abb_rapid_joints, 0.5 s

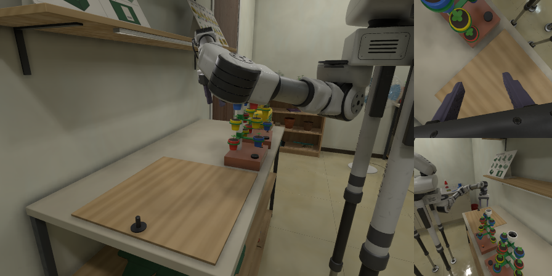R joints -54 99 68 112 62 99 55, 638 -64 301, -12 -20 -97, -87 50 0, 64. Torso joints 641. Base. Camera 329 758 434, 37 -88 -30, -92 -39 1
MoveAbsJ [-54.0,98.5,68.3,112.3,62.0,99.1,55.1], vmax, fine, tool0;
g_MoveTo 63.9;
Set_torso [641.3];
Set_base [0.0,0.0,0.0];

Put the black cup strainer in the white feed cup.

MoveAbsJ [-66.9,94.8,74.9,111.1,69.1,99.0,72.0], vmax, fine, tool0;
Set_base [-0.2,-0.2,0.0];
